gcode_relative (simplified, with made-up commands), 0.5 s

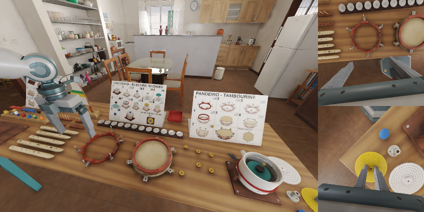R 400 -607 17, 0 0 -100, 81 58 0, 23. L 418 396 237, 0 0 -100, 0 -100 0, 128. Base. Camera 141 13 582, 82 13 -55, 15 -99 0

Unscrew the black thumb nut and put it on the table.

T1 G91 G1 X0.7 Y-0.5 Z3.9 A0.0 B0.0 C0.0 S37.6
